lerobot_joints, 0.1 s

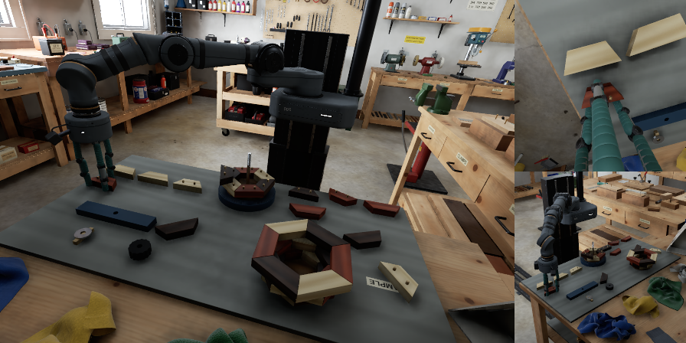R joints 50 -9 80 32 -23 80 87, 552 -461 31, 0 -1 -100, -50 87 0, 53. Torso joints 851. Base. Camera 1058 161 459, -85 -26 -47, -33 94 8
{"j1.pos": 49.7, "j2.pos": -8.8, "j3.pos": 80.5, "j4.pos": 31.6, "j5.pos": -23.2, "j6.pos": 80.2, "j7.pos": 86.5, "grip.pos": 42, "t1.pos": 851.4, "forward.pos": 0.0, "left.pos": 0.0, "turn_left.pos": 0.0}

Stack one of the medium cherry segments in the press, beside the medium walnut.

{"j1.pos": 50.0, "j2.pos": -9.2, "j3.pos": 80.3, "j4.pos": 32.3, "j5.pos": -22.9, "j6.pos": 79.4, "j7.pos": 86.9, "grip.pos": 33, "t1.pos": 851.4, "forward.pos": 0.0, "left.pos": 0.0, "turn_left.pos": 0.0}
